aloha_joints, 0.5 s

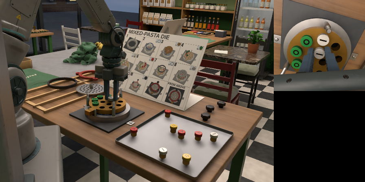R joints 31 28 -20 118 14 38 -26, 347 -318 66, -3 2 -100, -57 -82 0, 22. Torso joints 540. Base. Camera -528 -142 437, 89 -28 -36, -29 -96 3
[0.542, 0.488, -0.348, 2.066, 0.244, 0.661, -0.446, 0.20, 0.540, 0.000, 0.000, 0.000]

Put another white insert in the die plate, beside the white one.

[0.561, 0.482, -0.330, 2.095, 0.269, 0.602, -0.473, 0.29, 0.540, 0.000, 0.000, 0.000]
